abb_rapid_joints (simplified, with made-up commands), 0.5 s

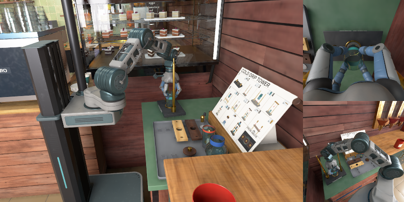R joints 53 -102 48 75 0 57 -3, 471 231 103, 0 0 -100, 61 79 0, 50, tips 0 -35 156, 35 0 157, 0 34 157, -34 0 157. Torso joints 591. Camera 300 -1021 625, 3 91 -41, 100 -6 -4
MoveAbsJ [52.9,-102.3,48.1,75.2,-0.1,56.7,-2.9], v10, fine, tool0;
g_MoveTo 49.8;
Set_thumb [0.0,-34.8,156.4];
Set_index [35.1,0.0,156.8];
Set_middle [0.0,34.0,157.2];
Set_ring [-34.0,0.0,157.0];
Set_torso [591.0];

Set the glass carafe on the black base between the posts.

MoveAbsJ [52.5,-102.0,46.2,75.2,0.0,58.6,-2.9], v20, fine, tool0;
g_MoveTo 78.9;
Set_thumb [0.0,-53.2,157.2];
Set_index [52.9,0.0,157.3];
Set_middle [0.0,53.9,157.4];
Set_ring [-52.7,0.0,157.5];
